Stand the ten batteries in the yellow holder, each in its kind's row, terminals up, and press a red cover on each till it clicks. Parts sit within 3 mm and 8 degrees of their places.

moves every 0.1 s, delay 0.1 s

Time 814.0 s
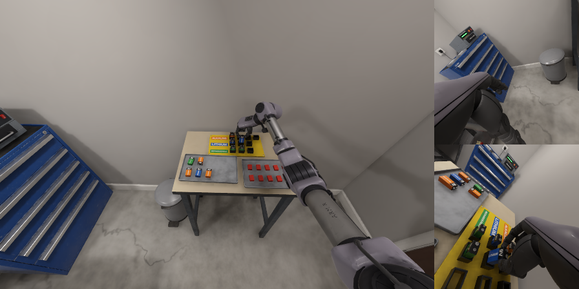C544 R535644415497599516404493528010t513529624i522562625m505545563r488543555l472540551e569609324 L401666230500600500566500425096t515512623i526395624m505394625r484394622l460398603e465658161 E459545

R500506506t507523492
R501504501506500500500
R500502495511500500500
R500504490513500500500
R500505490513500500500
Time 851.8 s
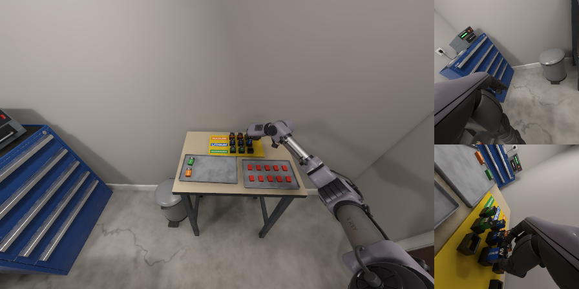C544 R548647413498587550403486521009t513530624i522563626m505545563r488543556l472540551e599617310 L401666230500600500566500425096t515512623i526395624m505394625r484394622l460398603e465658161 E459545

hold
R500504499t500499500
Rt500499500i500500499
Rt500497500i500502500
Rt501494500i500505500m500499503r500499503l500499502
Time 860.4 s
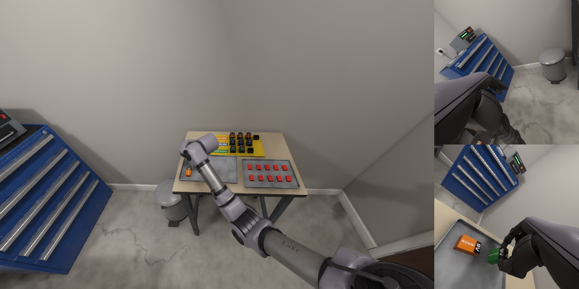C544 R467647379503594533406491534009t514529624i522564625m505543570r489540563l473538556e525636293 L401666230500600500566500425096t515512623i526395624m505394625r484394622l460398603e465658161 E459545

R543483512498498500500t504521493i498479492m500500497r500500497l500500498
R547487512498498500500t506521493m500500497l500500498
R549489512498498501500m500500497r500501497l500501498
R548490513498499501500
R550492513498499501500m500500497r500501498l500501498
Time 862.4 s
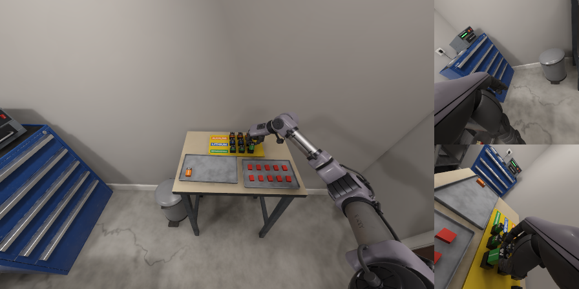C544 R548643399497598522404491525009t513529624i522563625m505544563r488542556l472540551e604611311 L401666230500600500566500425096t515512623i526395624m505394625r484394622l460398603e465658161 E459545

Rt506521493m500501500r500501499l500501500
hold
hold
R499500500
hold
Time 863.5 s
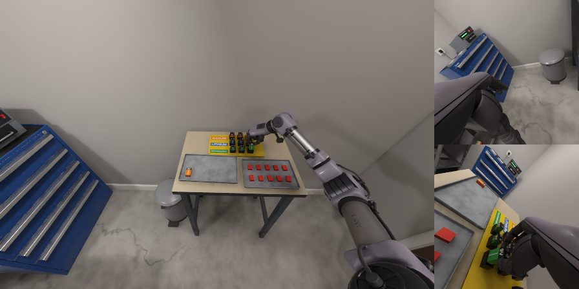C544 R548644400495598520403490524010t514529624i522563625m505545563r488543556l472540551e601612313 L401666230500600500566500425096t515512623i526395624m505394625r484394622l460398603e465658161 E459545

R501505501506500500500
R501503495511501499500
R501503491513500499500
R500504491513500500500
R500505493508500500500
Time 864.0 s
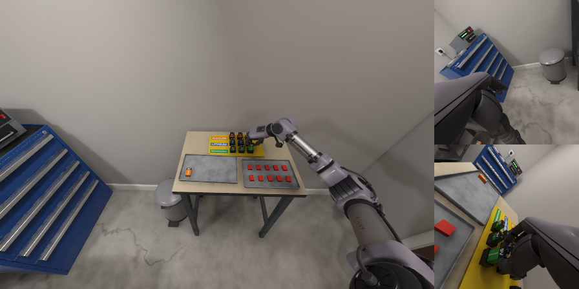C544 R548646400496595532403488522010t515529624i522563625m505545563r488543556l472540551e607611309 L401666230500600500566500425096t515512623i526395624m505394625r484394622l460398603e465658161 E459545

R501506496
hold
R501504500500500500500
hold
hold
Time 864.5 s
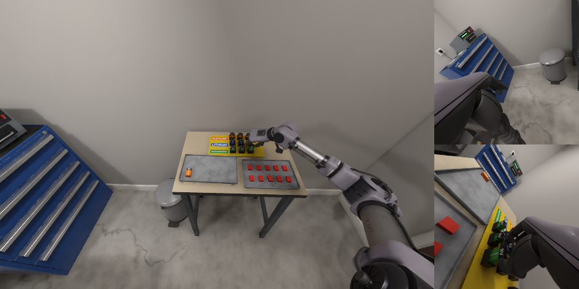C544 R548647399496592539403486521010t514530624i522563625m505545563r488543556l472540551e613608306 L401666230500600500566500425096t515512623i526395624m505394625r484394622l460398603e465658161 E459545

Rt504516495i498483494
Rt501505499i499494499
Rt500499500i500501500
hold
hold
R500501500t500499500i500500499
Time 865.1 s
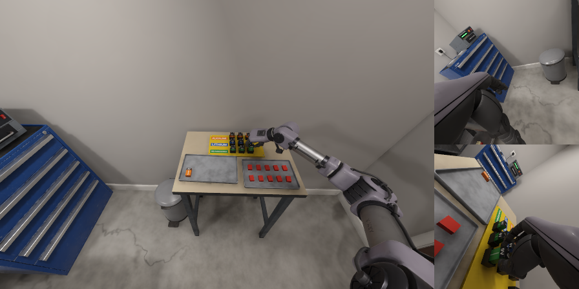C544 R548647399496592539403487521012t514528624i522566626m505545563r488543556l472540551e613608306 L401666230500600500566500425096t515512623i526395624m505394625r484394622l460398603e465658161 E459545

Rt500497500i500502500
Rt500495500i500504500
hold
Rt501497500i500502500m500499503r500499503l500499502
R500498500m500500506r500497506l501498505
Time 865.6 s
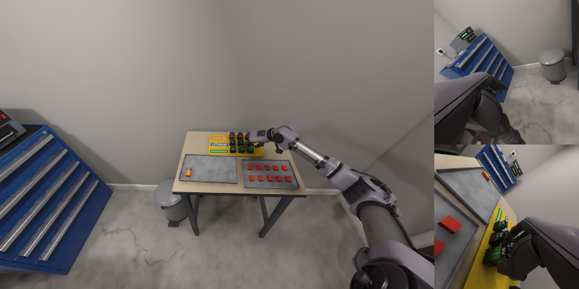C544 R548648399496592539403487521018t514524624i522569625m505545563r488543556l472540551e613608306 L401666230500600500566500425096t515512623i526395624m505394625r484394622l460398603e465658161 E459545

R500492500m500500506r500497506l501497506
R500486500t501500501m500500506r500498506l500498505
R501485501497499501500m500499505r500500505l500499504
R503487502495498501500m500499504
R507491503494497501500
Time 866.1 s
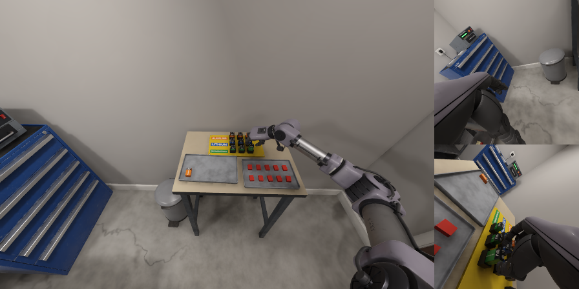C544 R548643399495593538403487521019t515523624i523570625m505544572r489540564l473537558e613605307 L401666230500600500566500425096t515512623i526395624m505394625r484394622l460398603e465658161 E459545

R512496503493497501500r500500501
R514500502494498500500m500500501
R512501501496498500500
R507502500
R503506500499500500500
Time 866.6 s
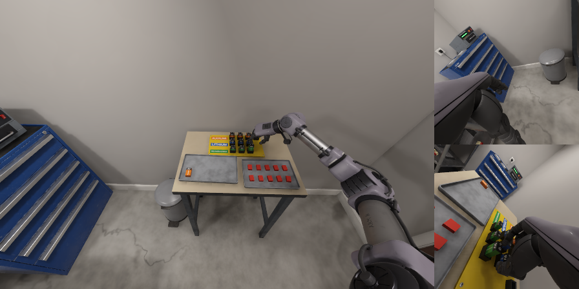C544 R553641400492596527402487518019t515523625i523570625m505544574r489540566l473537559e611604310 L401666230500600500566500425096t515512623i526395624m505394625r484394622l460398603e465658161 E459545

R501519499
R500529498
R500526497
R500517496i500503501
R502514496
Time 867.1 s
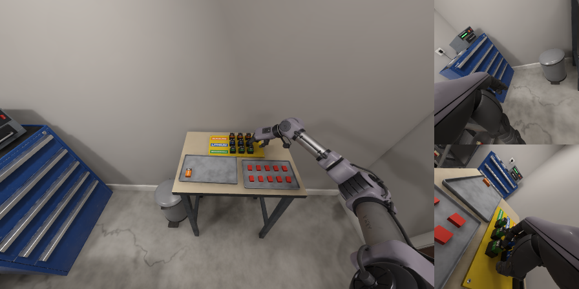C544 R554647400491596527403486518018t515523625i522568624m505544574r489540566l473537559e610607309 L401666230500600500566500425096t515512623i526395624m505394625r484394622l460398603e465658161 E459545

Ri500504502
hold
Ri500504503
R501512496
R501506497
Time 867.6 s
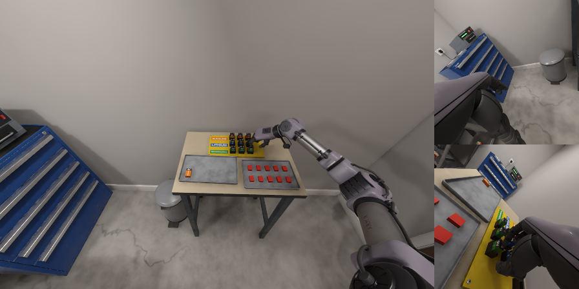C544 R554647400490596527403485517018t515523625i522568625m505544574r489540566l473537559e610606308 L401666230500600500566500425096t515512623i526395624m505394625r484394622l460398603e465658160 E459545

R499499498i501505502
R493492497499500498500
R484487495498500499500
R472489492498500499500i500499499
R461493487497500499500i500497499
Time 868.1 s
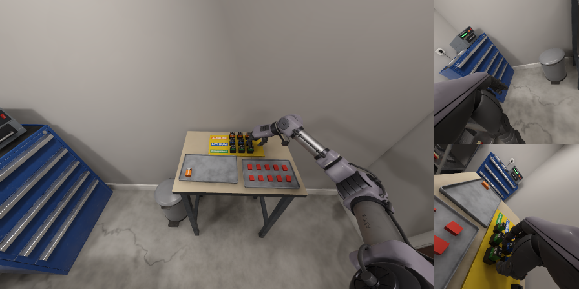C544 R549643398492597525402487518021t515523625i523573627m505544574r489540566l473537559e609607310 L401666230500600500566500425096t515512623i526395624m505394625r484394622l460398603e465658161 E459545

R454498484497500499500
R450500484497500499500i500499499
R450502484497500499500
R451503484497500499500
R451504483
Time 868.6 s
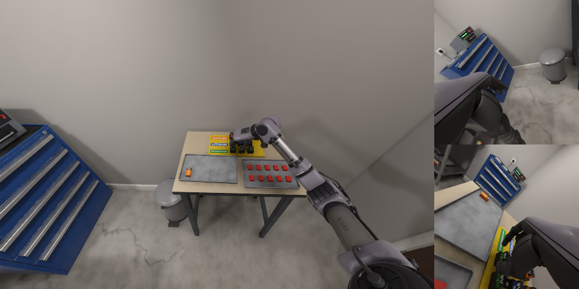C544 R524643390494598519402490519019t515523625i523570625m505544574r489540566l473537559e591621311 L401666230500600500566500425096t515512623i526395624m505394625r484394622l460398603e465658161 E459545

R451504483498500500500
R452505484497500499500
R451505484497500499500
R452505484497500499500
R452506484497500499500
